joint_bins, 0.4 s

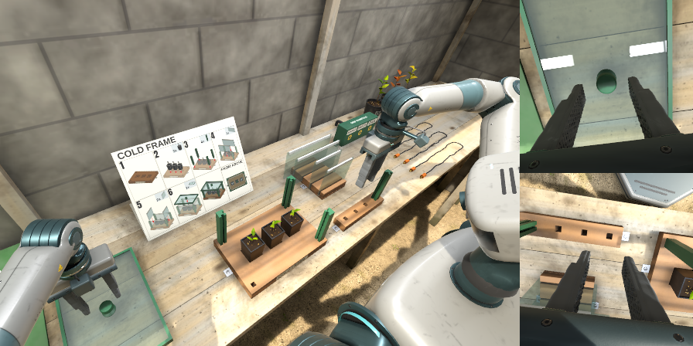R joints 126 53 -102 134 -62 88 71, 403 -236 1069, -1 1 -100, -12 99 1, 43. L joints 123 82 -123 109 -86 88 32, 477 543 927, 0 0 -100, 11 -99 0, 58. Torso joints 645. Base. Camera 74 390 1612, 62 -42 -67, -51 -86 7

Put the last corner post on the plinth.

126 171 121 114 111 152 78 85 128 128 128 128 128 128 128 115 128 128 128 128
